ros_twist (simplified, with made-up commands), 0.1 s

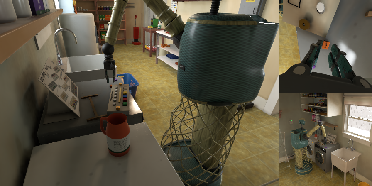R 585 -366 65, 0 0 -100, 99 -15 0, 30. Base. Camera 718 813 573, -26 -84 -47, -96 29 1

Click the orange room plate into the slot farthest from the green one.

twist: {linear: {x: 0.001, y: -0.001, z: -0.027}, angular: {x: 0.00, y: 0.00, z: 0.00}}
gripper: {position: 0.030}
cmd_vel: {linear: {x: 0.000, y: 0.000}, angular: {z: 0.00}}
